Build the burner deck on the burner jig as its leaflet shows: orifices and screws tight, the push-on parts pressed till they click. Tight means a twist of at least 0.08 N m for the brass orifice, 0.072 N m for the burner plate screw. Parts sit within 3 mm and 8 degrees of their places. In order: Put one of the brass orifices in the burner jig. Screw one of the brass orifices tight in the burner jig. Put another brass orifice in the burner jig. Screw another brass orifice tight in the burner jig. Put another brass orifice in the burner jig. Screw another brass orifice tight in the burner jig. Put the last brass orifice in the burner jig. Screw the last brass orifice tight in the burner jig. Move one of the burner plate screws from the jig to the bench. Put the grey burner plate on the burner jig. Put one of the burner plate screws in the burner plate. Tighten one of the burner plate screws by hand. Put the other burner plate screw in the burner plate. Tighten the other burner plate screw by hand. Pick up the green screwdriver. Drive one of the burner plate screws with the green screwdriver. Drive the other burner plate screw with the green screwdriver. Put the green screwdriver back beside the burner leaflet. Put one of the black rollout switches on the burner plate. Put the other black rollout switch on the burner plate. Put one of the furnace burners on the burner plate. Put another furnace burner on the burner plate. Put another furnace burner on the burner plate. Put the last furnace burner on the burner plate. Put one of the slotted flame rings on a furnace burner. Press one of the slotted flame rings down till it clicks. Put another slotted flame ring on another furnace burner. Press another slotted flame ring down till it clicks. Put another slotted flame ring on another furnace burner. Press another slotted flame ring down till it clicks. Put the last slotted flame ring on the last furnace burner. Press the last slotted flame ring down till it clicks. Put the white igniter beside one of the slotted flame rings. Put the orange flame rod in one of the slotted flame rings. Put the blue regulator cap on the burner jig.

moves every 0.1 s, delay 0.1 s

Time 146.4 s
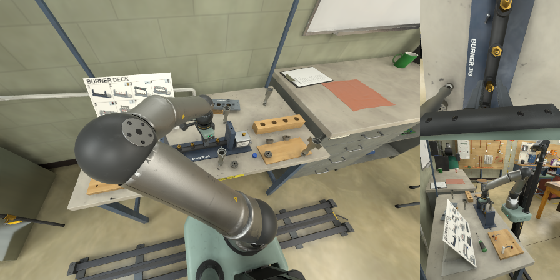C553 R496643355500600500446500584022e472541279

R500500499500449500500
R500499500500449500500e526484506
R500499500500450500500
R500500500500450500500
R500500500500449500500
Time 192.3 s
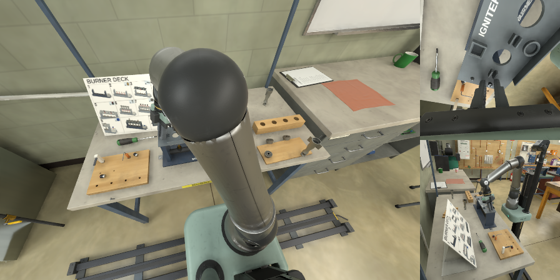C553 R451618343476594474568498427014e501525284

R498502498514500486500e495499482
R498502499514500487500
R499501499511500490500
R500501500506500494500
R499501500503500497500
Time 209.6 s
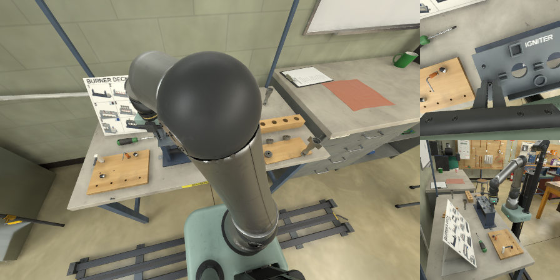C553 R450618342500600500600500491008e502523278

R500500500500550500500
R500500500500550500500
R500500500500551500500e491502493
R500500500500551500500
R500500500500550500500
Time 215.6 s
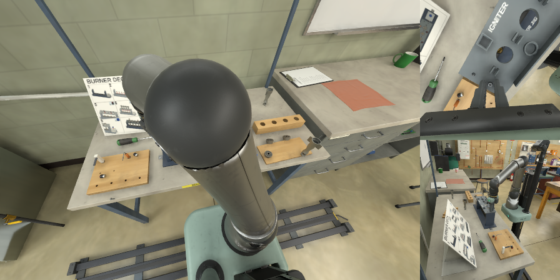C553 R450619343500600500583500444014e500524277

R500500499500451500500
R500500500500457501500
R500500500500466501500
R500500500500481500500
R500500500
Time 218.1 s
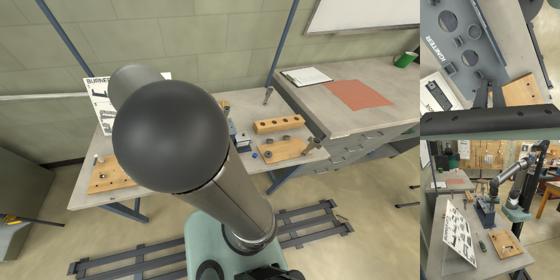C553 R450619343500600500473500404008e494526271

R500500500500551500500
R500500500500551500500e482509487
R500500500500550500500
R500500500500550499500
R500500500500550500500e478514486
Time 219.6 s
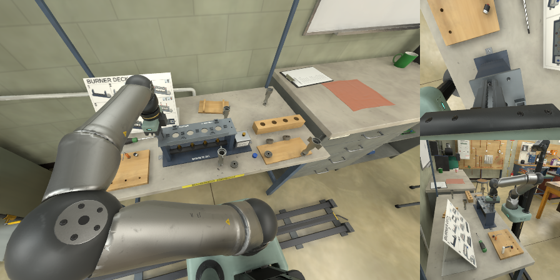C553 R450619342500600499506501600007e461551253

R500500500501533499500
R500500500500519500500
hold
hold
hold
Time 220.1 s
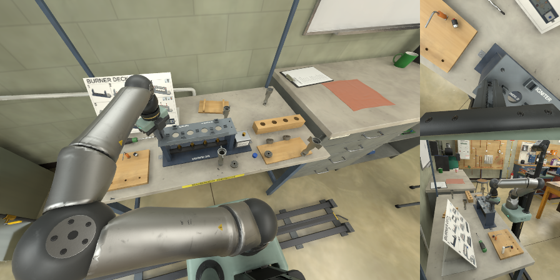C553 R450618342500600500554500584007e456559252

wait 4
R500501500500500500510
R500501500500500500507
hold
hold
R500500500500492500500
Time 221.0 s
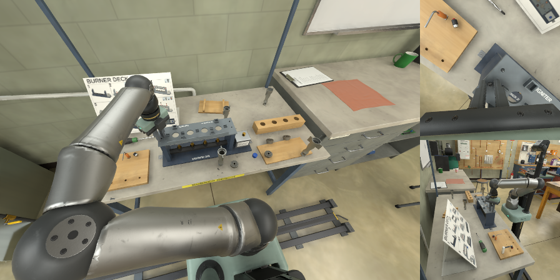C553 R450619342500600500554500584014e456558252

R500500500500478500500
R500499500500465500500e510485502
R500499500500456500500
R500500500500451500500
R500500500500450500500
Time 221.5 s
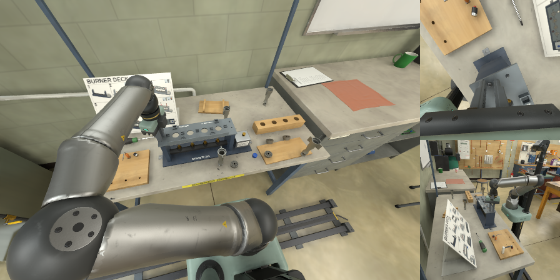C553 R450619342500600500507500600014e461552253

R500500500500449500500e519480506
R500500500500449500500
R500500500501450500500
R500499500500450500500
R500499500500449500500e521483511
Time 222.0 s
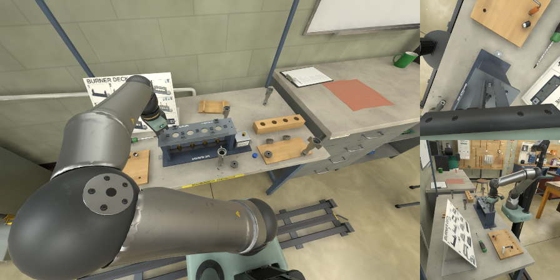C553 R450619342500600500421500562014e473540257

R500500501500449500500
R500500499500450500500
R500500500500450500500e520486512
R500500500500449500500
R500500500500449500500
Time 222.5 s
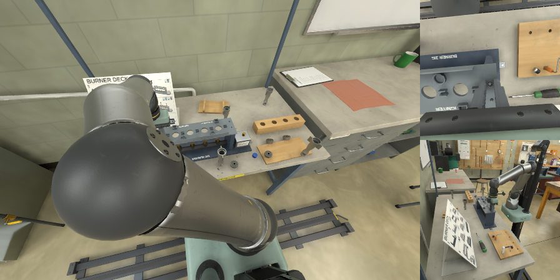C553 R450619342500600500405500469014e484531264

R501499501500450500500e516492511
R500500500500450500500
R499500500500449500500
R500500500500449500500e512495509
R500500500500450500500
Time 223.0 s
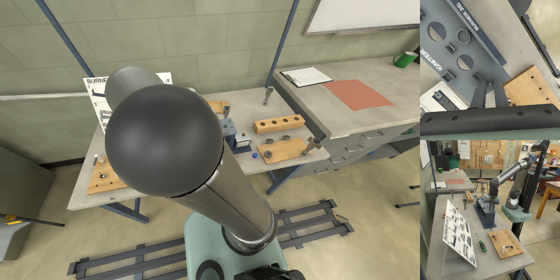C553 R450619342500600500473500404014e494526271

R500500500500450500500
R500500500500449500500e509497506
R500500500500449500500
R500500500500449500500
R500499500500450501500e507498505
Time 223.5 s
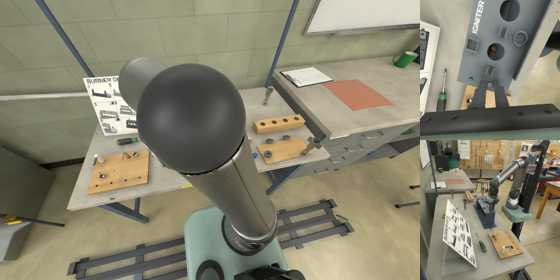C553 R450619343500600500565500424014e499524276

R500500499500454500500
R500501500500460500500
R500500501500472500500
R500500500500488500500
hold
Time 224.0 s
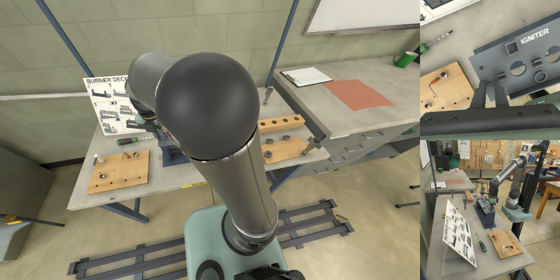C553 R450619343500600500600500493014e502523278

hold
R500499500500500500486
hold
R500500500
hold
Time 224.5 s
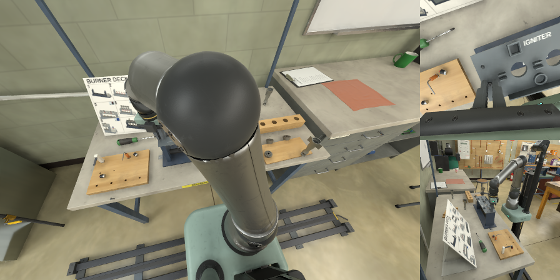C553 R450619342500600500600500496008e502523278

R500500500500503500500
R500500500500515500500
R500500500500529500500
R500500500500540500500e493501494
R500500500500547500500
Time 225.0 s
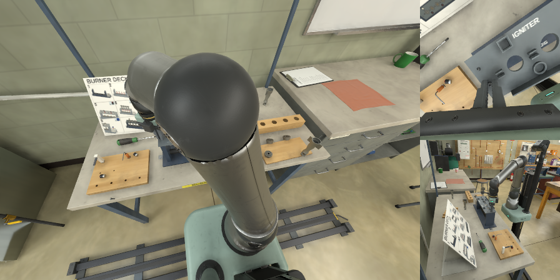C553 R450619342500600500594500465008e502523278

R500500500500550500500
R500500500500550500500e492503493
R500500500500551500500
R500500500500551500500
R500500500500551500500e489504491
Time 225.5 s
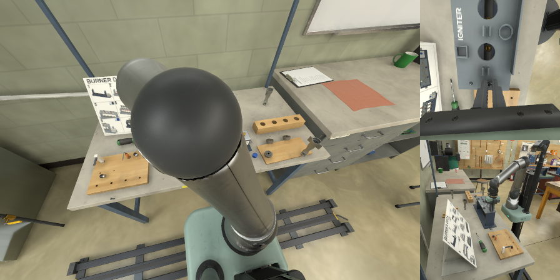C553 R450619342500600500524500403008e498525274

R500500500500551500500
R500500500500551500500
R500500500500550500500e484506489
R500500500500550500500
R500500500500551499500
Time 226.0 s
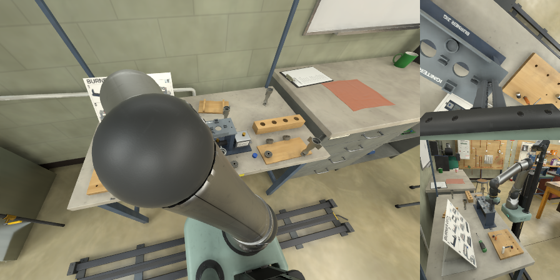C553 R450619342499600500433500426008e491527268

R500500500500551500500e481512488
R500500500500550500500
R500500500500550500500
R500500500500551500500e477516487
R500500500500551500500
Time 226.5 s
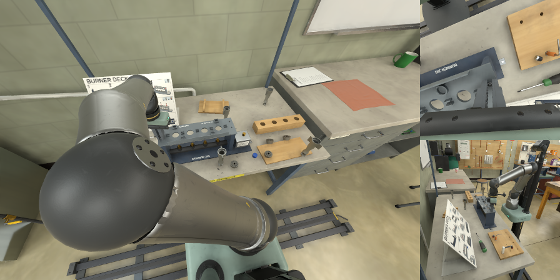C553 R450619342500600500401500515008e481533262

R500500500500550500500
R500500500500550500500e476521489
R500500500500551499500
R500500500500551499500
R500500500500551500500
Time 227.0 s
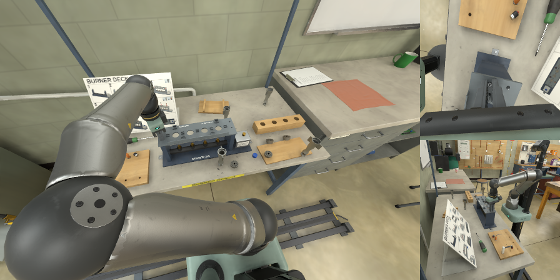C553 R450619342500600500457500590008e468544255

R500500500500551500500e479524494
R500500500500549500500
R500500500500543500500
R501500500500535500500
R501500500500520500500
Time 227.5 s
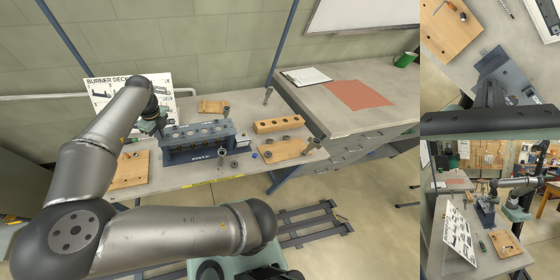C553 R450619342500600500544500590008e458556253

R500501500500507500500
hold
hold
R500501500500500500510
R500501500500500500507
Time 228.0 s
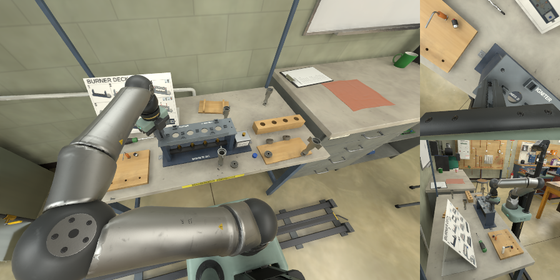C553 R450619343500600500554500584008e457558252

R500500500
hold
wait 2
R500491500e500500500
R499482499500498500500
R494477494500488500500
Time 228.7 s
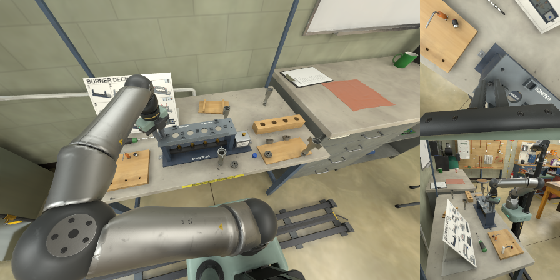C553 R450617343500600500554500584014e457558252

R488476490501478501500
R484483486501472502500
R483492485500469502505
R483498485500469502500e513488491
R483500484500469503500e512490492
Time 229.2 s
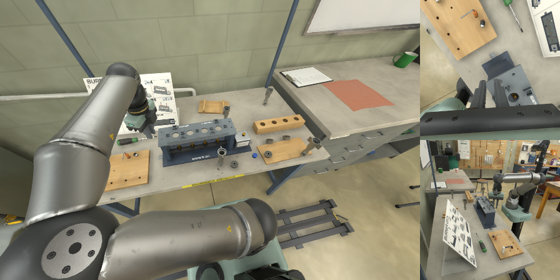C553 R444608337497600500515500599019e464550248

R483502484500469503500
R483503485500469502500
R483504484499469502500
R483505484499469502500
R483506484499469502500
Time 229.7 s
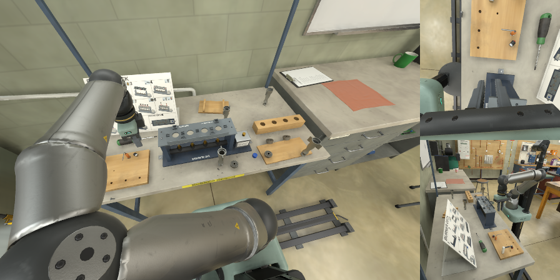C553 R434609328493600497456500590019e471543246

R483507484498469502500e505495503
R484508484498469502500
R484508484498469501500
R484508484498469501500
R484509484498469501500e498500506
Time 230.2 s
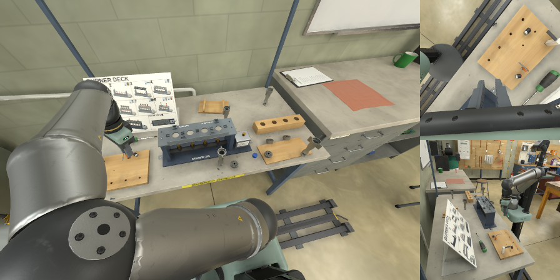C553 R425613319494599490413500549019e474540248

R484510483498469501500e496502505
R484511484497469500500e495503506
R485511485497469500500e493505506
R485512484498469500500e492506504
R485512484498469500500e492507503
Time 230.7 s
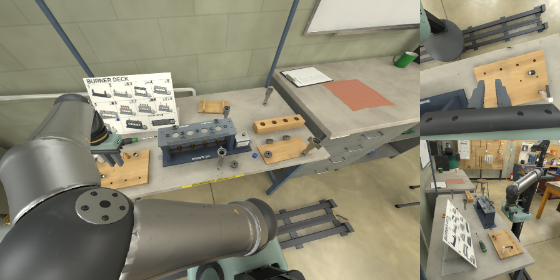C553 R416618310502599484401500490019e472541251

R485513485498469500500e490508503
R485515486498469499500e489510503
R485515485498469498500e488511502
R485516485498469499500e488512500
R485518485498469499500
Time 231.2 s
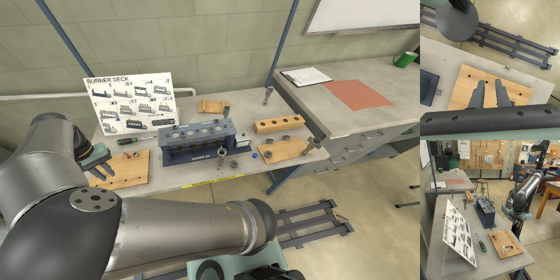C553 R408626301514598485424500435019e466547252

R485520486499469498500
R484522487499469498500
R485526487499470498500
R486529488500473499500e487518493
R490527492500481499500e490516493
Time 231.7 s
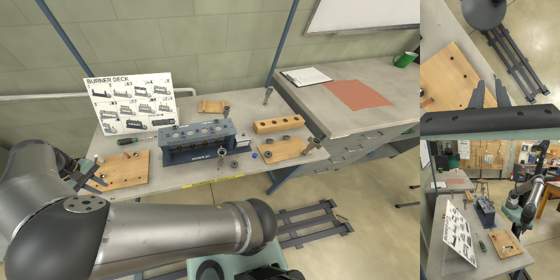C553 R399638293524597493475500403019e459555252

R495521495500490499500e493511497
R499512499e497505499
Re500501499
hold
hold
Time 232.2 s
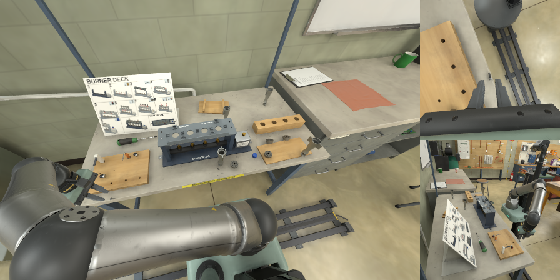C553 R397647291526597498494500400019e456560250

R500504500500497500500
R500510500500493501500
R500517500500490501500
R500520499500489500500
R500518500500493500500
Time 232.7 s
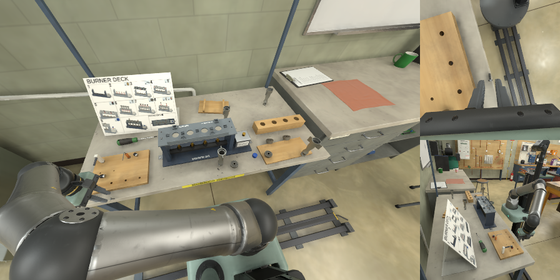C553 R397653291525597501505500400019e455561250

R500513500
R500506500
hold
hold
R500500500500500500481
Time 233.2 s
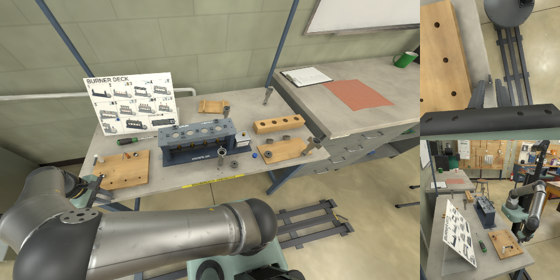C553 R397657291525597502509500400019e454563250

hold
hold
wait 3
R500495500
R500489500
R500481500e505494497
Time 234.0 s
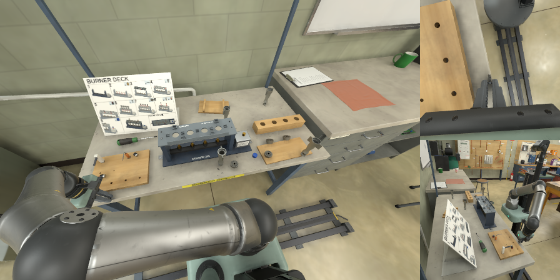C553 R397656291525597502509500400008e454562250

R500477500
R500481500
R501487501
R500494500
R500498500
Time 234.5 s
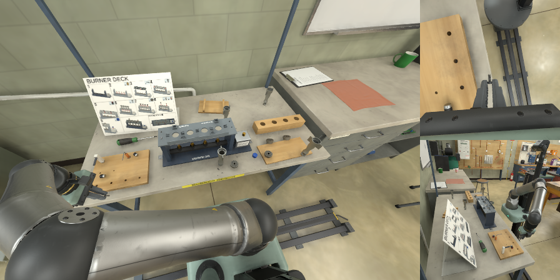C553 R397647291525597502509500400008e457558249

R500500500
hold
hold
B500494500
B500483500
B500470500
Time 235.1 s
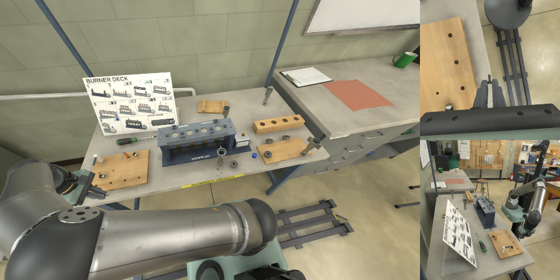C553 R397646291526597502509500400008e456558249

B500460500
B500451500
B500444500
B500439500
B500437501
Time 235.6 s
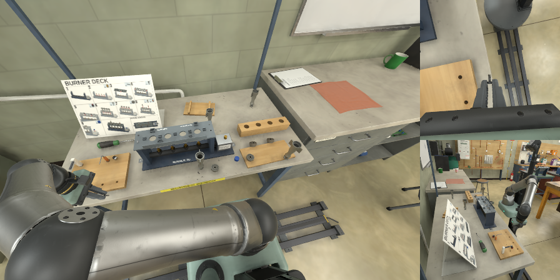C553 R397646291525597502509500400008e454558249

B500438501
B500440500
B500444500
B500451500
B500460500
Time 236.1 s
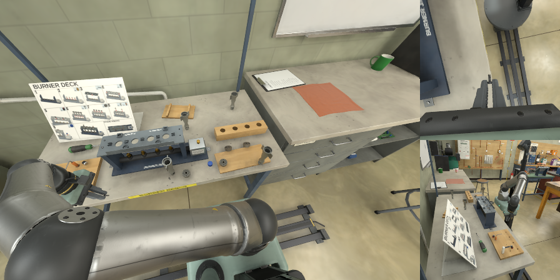C553 R397646291525597502509500400008e454558249

B500470500
B500481500
hold
hold
hold
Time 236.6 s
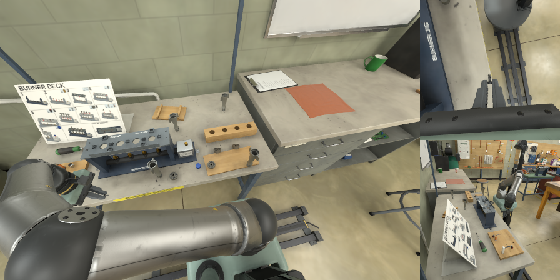C553 R397646291525597502509500400008e457558249

hold
hold
hold
R502491501500500501500
R504481504500499503500
R512469512499497509500
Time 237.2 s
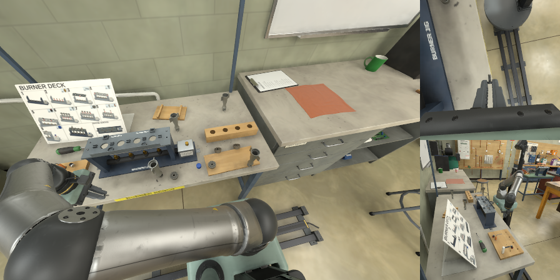C553 R397645291525597502509500400008e458557249

R521462520498496514500
R529460527497495519500e552449512
R532463531497494522500
R535467533496494524500
R536470534495493525500
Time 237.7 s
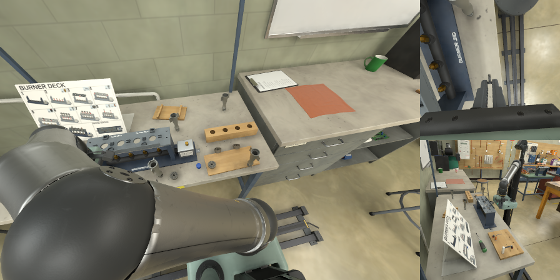C553 R409625303495600499518500402008e481533256

R537473533494493525500
R538474534494493525500
R539476535493493525500
R540479535492492525500
R541483535490492526500e499502517
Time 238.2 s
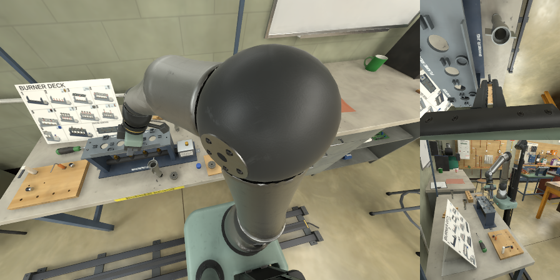C553 R430610322450585484530500405008e514519272

R542487535490492526500e478508524
R540496535490492525500
R537506532490493523500
R524514521493495515500
R511517508497497507500
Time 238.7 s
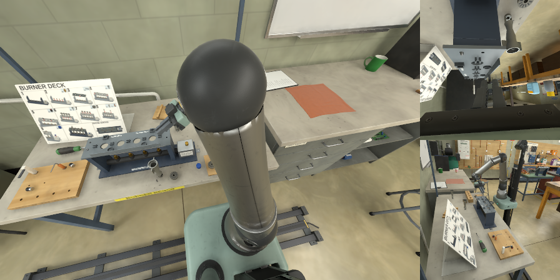C553 R453606341421548462543500410008e504525290

R503512501
hold
hold
hold
hold
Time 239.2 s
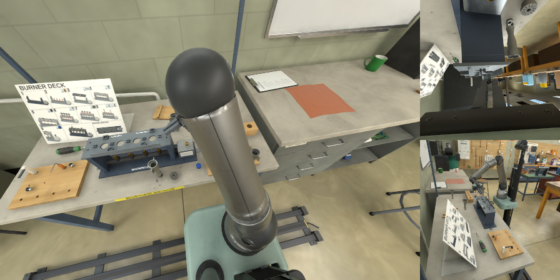C553 R455610344419542459546501411008e499529297

hold
R499500499
hold
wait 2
R500506501500503501500
R501512502501505502500
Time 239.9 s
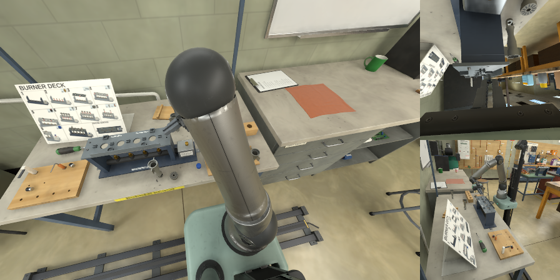C553 R455610343419542459546500411008e499529297

R501511501
R501508500500501500500
hold
hold
R500501500
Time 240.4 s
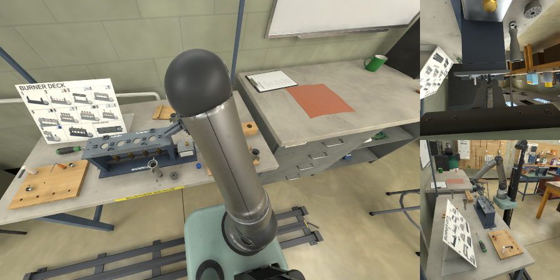C553 R455614344416540463542502409008e498530299

R500498500
R500495500
R500494500
R500496501
hold
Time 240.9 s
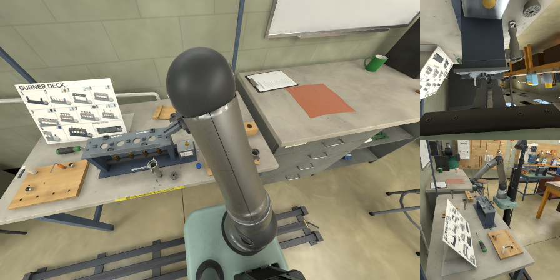C553 R456612344417541463542502409008e499529297

hold
hold
R499501499
R499503499e495502500
R499504499
R499504500
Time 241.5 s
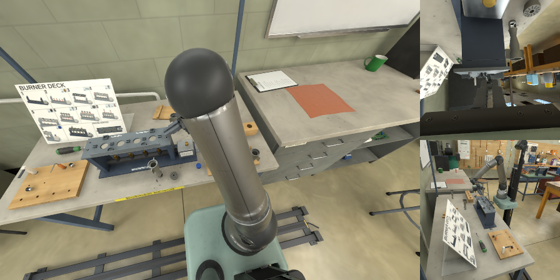C553 R455613344417541463542502409008e499530297

R499504500
R499504500
R500503499
hold
hold
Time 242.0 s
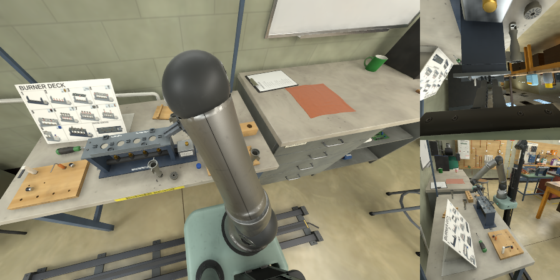C553 R455615343417541463542502409008e497530298

hold
R500502500
R500504500
R500504500
hold
hold
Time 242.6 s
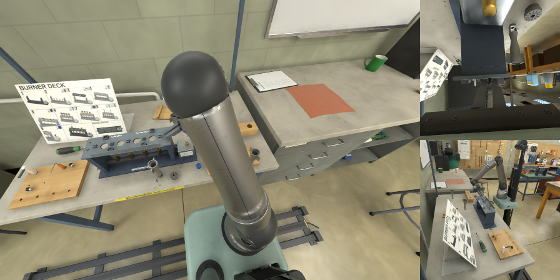C553 R455616343417541463542502409008e497531299

hold
R500500501500500500510
R500500501500500500509
R500500500
hold
hold
